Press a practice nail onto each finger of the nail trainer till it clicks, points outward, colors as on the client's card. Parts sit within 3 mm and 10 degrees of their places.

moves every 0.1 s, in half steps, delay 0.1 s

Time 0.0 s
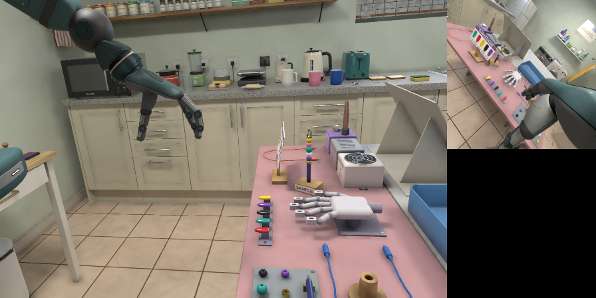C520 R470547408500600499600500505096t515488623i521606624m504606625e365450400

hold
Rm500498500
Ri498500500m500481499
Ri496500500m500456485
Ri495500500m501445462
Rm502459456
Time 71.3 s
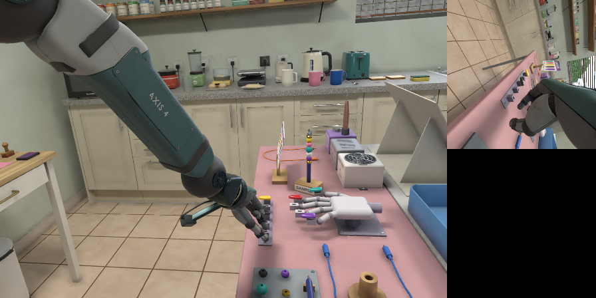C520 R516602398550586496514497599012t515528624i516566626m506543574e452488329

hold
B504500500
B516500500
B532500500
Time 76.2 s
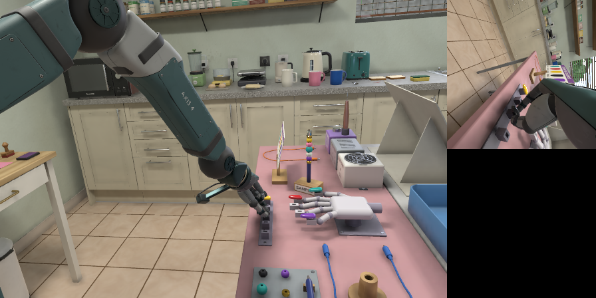C520 R520608430549587495515497599003t515533624i516558625m507544566e457492362

R500492500i502490497m500501498
R500490500t501509498
R500486500i501491497m500501499
R500480500t501509497
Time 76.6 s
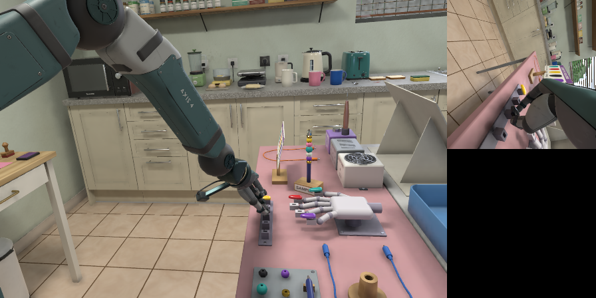C520 R520606430549587495515497599004t515533624i516558625m507544563e457491362

R500472500
R499466498
R499462498
R500464500
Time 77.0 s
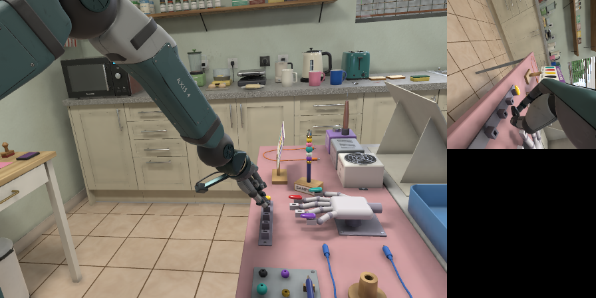C520 R520600430549587495515497599004t515532624i516558625m507545563e456487360

R501472502
R500484500
Ri501492498
hold
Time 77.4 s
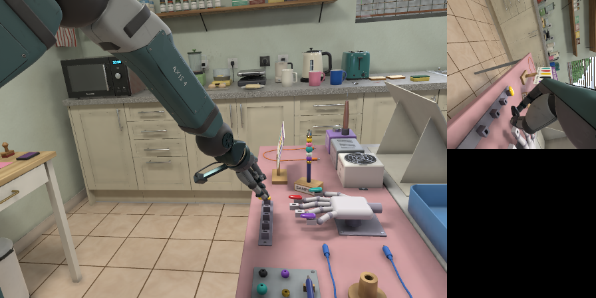C520 R520595430549587495515497599004t515532624i516558625m507545563e454484359

hold
Ri502491497 B495500500
B483500500
B468500500
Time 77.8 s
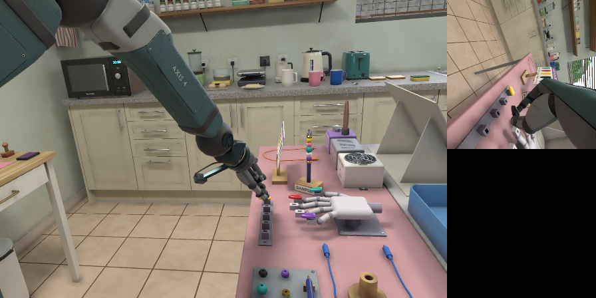C520 R520596429549587495515497599004t515533624i516558626m507545563e454483358

B458500500
B458500501
B469500501
B486500500
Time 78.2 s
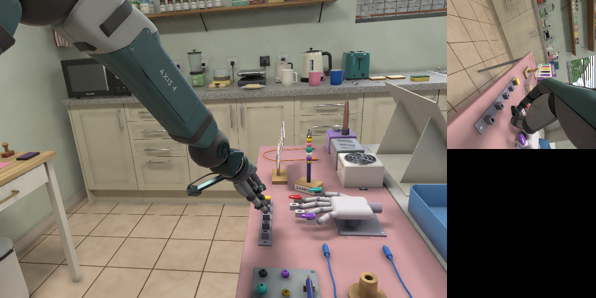C520 R518595413549587496515497599004t515533624i517558626m507545563e452483343

hold
hold
hold
hold
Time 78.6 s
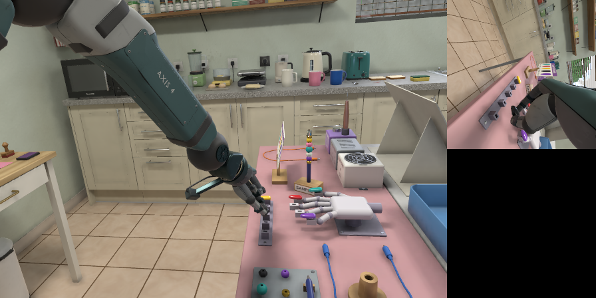C520 R517595412549587495515497599004t515533624i517558626m507545563e452484340

hold
hold
hold
R503500501
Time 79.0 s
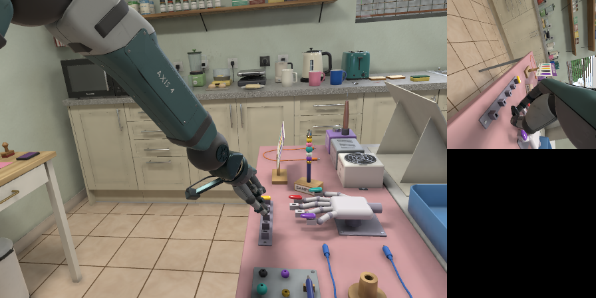C520 R517595412549587495515497599004t515533624i517558626m507545563e452483340

R513500506
R530500510498502501500
R551498518497502499500
R567500525497504499500
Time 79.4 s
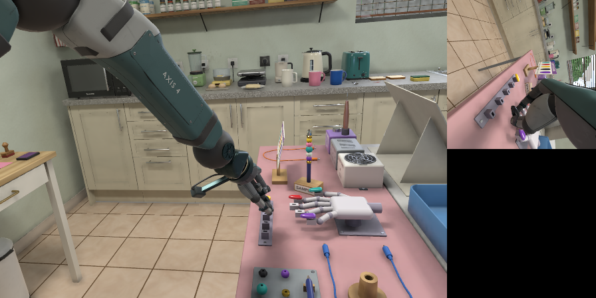C520 R522595413549587494516498599004t515533624i517558626m507545563e453485340

R568500527
R561500524497504499500
R549502519
R540506515
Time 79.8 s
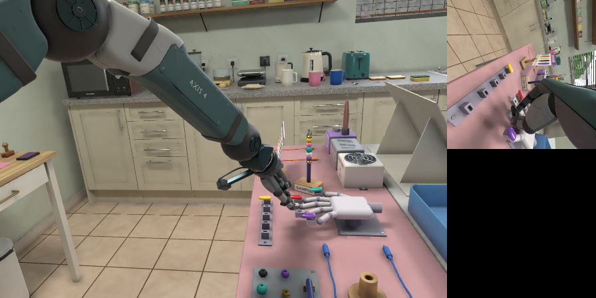C520 R535595418549587491518500598004t515533624i517558626m507545563e458493342

R524510509t502509498
R511512503500500500500
R503510501
R500508500
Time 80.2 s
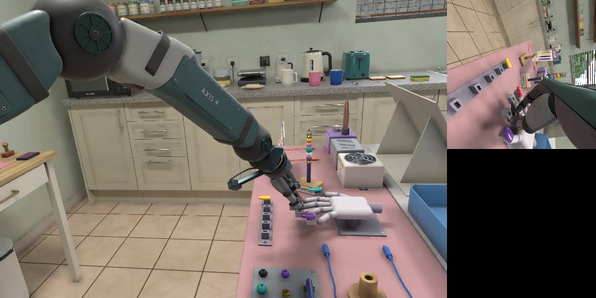C520 R539597420549587491519500598004t516533624i517558626m507545563e461499344

hold
hold
R500500500
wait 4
R498502501
hold
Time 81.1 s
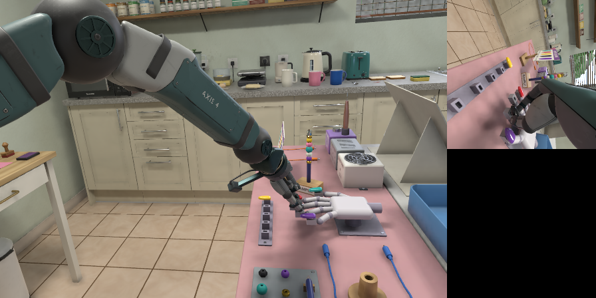C520 R539598420549587491519500598004t516533624i517558626m507545563e461500344

R500504500
hold
R500502500
R501502502
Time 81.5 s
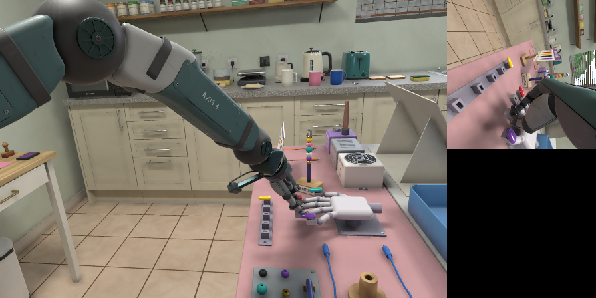C520 R539599420549587491519500598004t516533624i517558626m507545563e461500344

R500504500
R500504500
R500504500
R500506500
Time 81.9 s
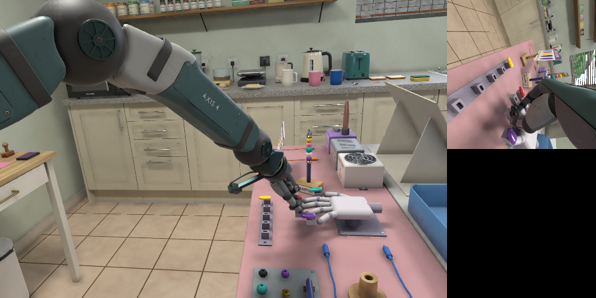C520 R539599420549587491519500598004t516533624i517558626m507545563e461501344

hold
hold
R499504498503496493500t502512496i501488496m500500501
R496506498504494488500t503523491i503478490m500500502
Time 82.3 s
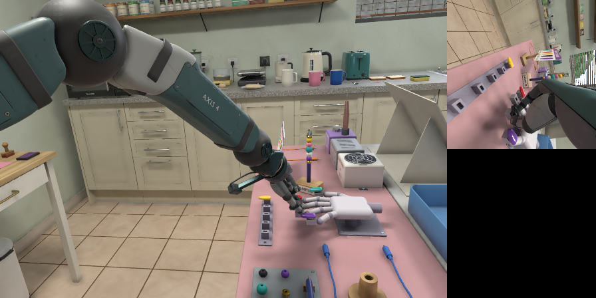C520 R539600420549587491519500598004t516533624i517558626m507545563e461501344

R499506498501500497500t504534484i506468483
R503506501498508513500i505467482m499500500
R505508501495512519500t506533484i503466480m500500499
R505506501497512518500t509533484i506466481
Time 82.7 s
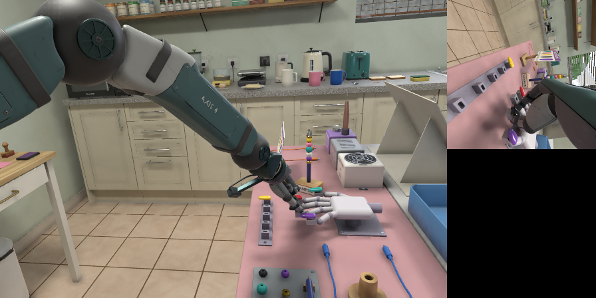C520 R539600420550586492519498598001t513535623i517558626m507545564e461501344

R502508499499504505500
R498508497502496492500
R495510496505492485500i507467482
R496510498505492485500
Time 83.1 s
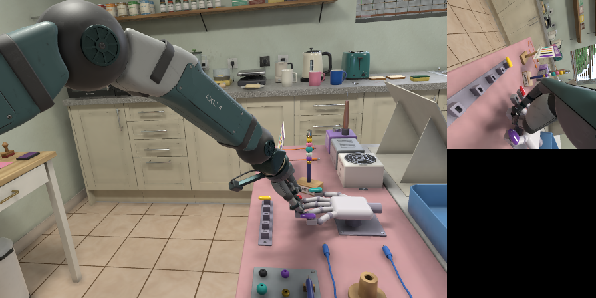C520 R539600420546588490522499598002t514534624i516558625m507545563e462502344

R499510498502498496500
R503510501497506511500
R505510501495512519500
R505510501495510519500
